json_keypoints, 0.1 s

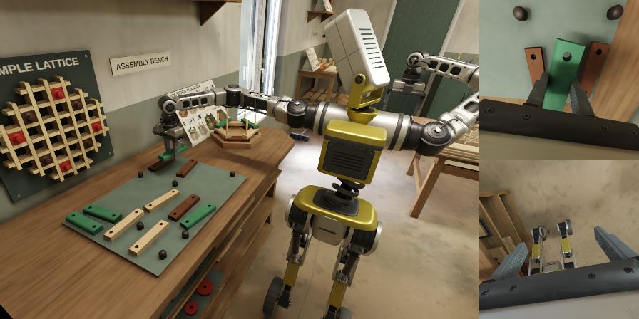R 378 -142 295, 0 0 -100, 0 -100 0, 110. L -172 685 108, 0 1 -100, 10 99 1, 35. Base. Camera -909 -13 632, 78 39 -49, 46 -88 3
{"right": {"points": [377.7, -141.4, 415.2, 377.8, -76.5, 295.2, 377.8, -206.5, 295.3]}, "left": {"points": [-171.8, 683.2, 227.5, -169.2, 712.0, 107.9, -175.0, 657.3, 107.2]}, "base": [0.0, 0.0, 0.000]}

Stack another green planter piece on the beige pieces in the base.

{"right": {"points": [378.0, -141.6, 415.0, 378.0, -76.6, 295.0, 378.0, -206.6, 295.0]}, "left": {"points": [-114.6, 666.4, 247.8, -109.5, 689.2, 127.9, -119.8, 644.4, 127.8]}, "base": [-0.1, 0.0, 0.000]}
